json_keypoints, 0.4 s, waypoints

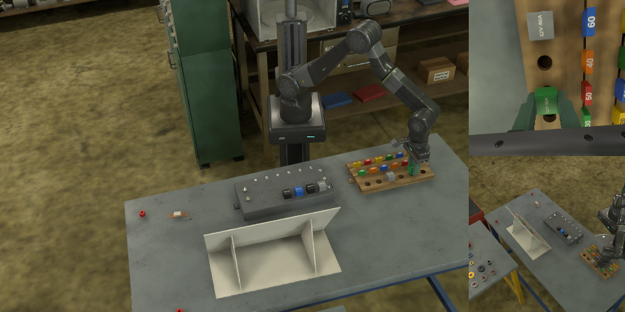R 499 418 49, 0 0 -100, -97 -24 0, 27. Base. Camera 1976 -102 1406, -76 -8 -64, -2 100 -9
{"arm": {"points": [498.9, 418.1, 168.8, 521.9, 423.7, 48.8, 476.5, 412.3, 48.7]}, "base": [0.0, 0.0, 0.000]}

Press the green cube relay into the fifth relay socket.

{"arm": {"points": [505.1, 389.3, 230.9, 515.0, 391.5, 110.9, 495.6, 386.6, 110.9]}, "base": [-0.2, -0.1, 0.000]}
